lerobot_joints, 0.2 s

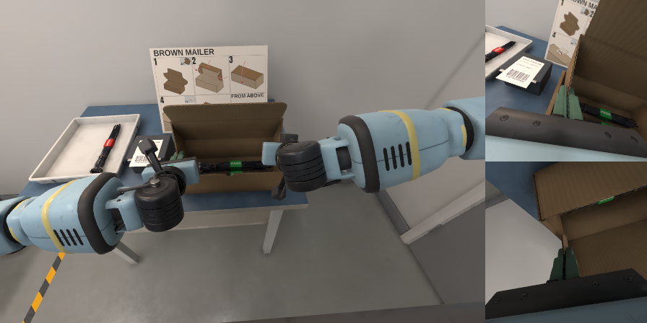R joints 124 32 -114 119 -151 78 110, 574 -130 148, 81 -5 -58, 9 100 4, 2. L joints 92 37 -88 122 -1 -89 94, 568 139 136, 92 7 -39, 10 -99 6, 2. Torso joints 404. Base. Camera 193 -5 526, 66 -4 -75, -7 -100 0
{"right_j1.pos": 124.1, "right_j2.pos": 31.8, "right_j3.pos": -114.1, "right_j4.pos": 119.4, "right_j5.pos": -150.8, "right_j6.pos": 78.4, "right_j7.pos": 110.2, "right_grip.pos": 2, "left_j1.pos": 91.8, "left_j2.pos": 36.9, "left_j3.pos": -88.3, "left_j4.pos": 121.7, "left_j5.pos": -1.0, "left_j6.pos": -88.7, "left_j7.pos": 94.2, "left_grip.pos": 2, "t1.pos": 403.8, "forward.pos": 0.0, "left.pos": 0.0, "turn_left.pos": 0.0}

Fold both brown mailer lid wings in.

{"right_j1.pos": 121.8, "right_j2.pos": 31.4, "right_j3.pos": -116.0, "right_j4.pos": 120.8, "right_j5.pos": -158.7, "right_j6.pos": 80.8, "right_j7.pos": 114.0, "right_grip.pos": 0, "left_j1.pos": 89.6, "left_j2.pos": 36.7, "left_j3.pos": -91.1, "left_j4.pos": 121.0, "left_j5.pos": -8.8, "left_j6.pos": -88.8, "left_j7.pos": 96.5, "left_grip.pos": 0, "t1.pos": 403.6, "forward.pos": 0.0, "left.pos": 0.0, "turn_left.pos": 0.0}
